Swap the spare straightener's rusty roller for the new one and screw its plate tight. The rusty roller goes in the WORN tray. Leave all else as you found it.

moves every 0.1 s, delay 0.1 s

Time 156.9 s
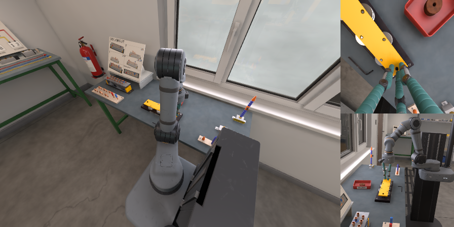C548 R511652386501600500529500596019e503541341 E441549

R500500500499442500500
R501500500500442500500
R500500500500441500500
R500500500500441500500
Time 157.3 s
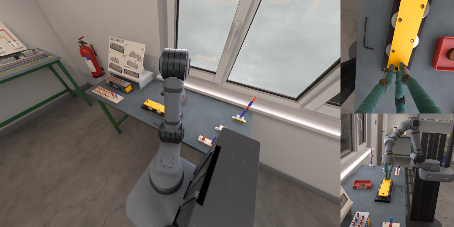C548 R511652386501600500445500584019e507541340 E441549

R500500500500442500500
R500500500500442500500
R500500500499442500500
R500500500499442500500
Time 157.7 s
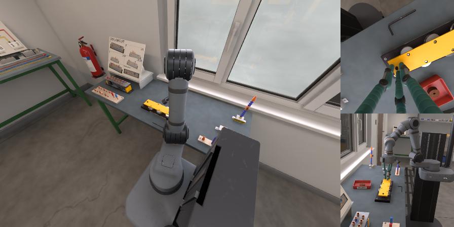C548 R511652386500600501401500511019e510541340 E441549

R500500500500442500500
R499500500500442500500
R499500500500442499500
R500500500500442499500
